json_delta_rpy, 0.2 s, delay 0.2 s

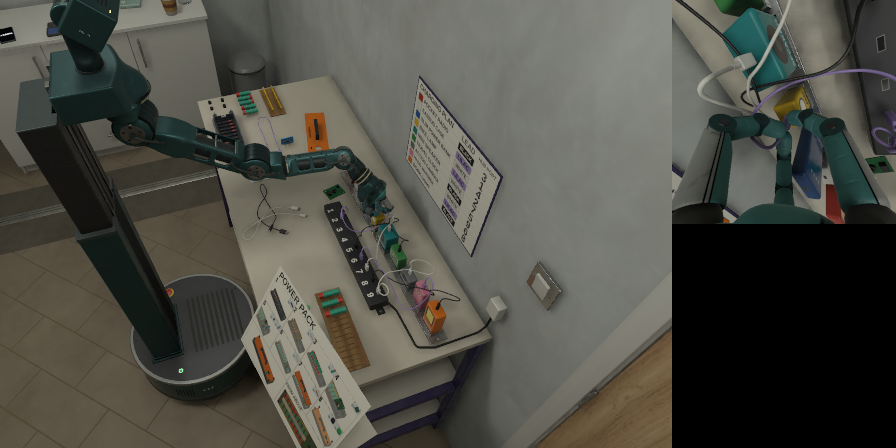R 728 -199 92, 30 -6 -95, -52 83 -21, 4, tips 0 -7 134, 11 6 153, -9 5 136. Base. Camera 221 -1145 1298, 22 60 -77, 94 -34 1

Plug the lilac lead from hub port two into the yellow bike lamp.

{"arm": {"position": {"x": 0.4, "y": -1.1, "z": 3.6}, "grip": 0.00}}
